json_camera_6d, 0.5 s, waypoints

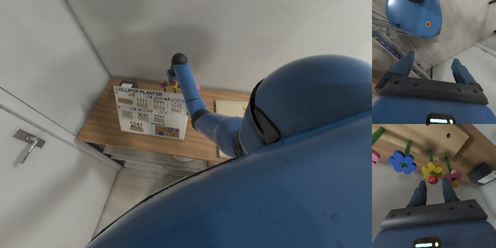R -76 -275 920, -20 12 97, -89 38 -23, 40. L -238 463 600, 0 50 87, -82 50 -29, 94. Base. Camera 864, 0 -50 -87
{"right": {"position": [-0.076, -0.275, 0.920], "rotation": [0.401, 0.916, -0.031, -0.894, 0.384, -0.231], "gripper": 0.040}, "left": {"position": [-0.238, 0.463, 0.600], "rotation": [0.575, 0.709, -0.408, -0.818, 0.499, -0.286], "gripper": 0.094}, "base": [0.000, 0.000, 0.000]}

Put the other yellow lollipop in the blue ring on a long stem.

{"right": {"position": [-0.028, -0.274, 0.871], "rotation": [0.297, 0.953, -0.054, -0.943, 0.284, -0.174], "gripper": 0.040}, "left": {"position": [-0.237, 0.463, 0.600], "rotation": [0.575, 0.709, -0.408, -0.818, 0.499, -0.285], "gripper": 0.094}, "base": [0.000, 0.000, 0.000]}
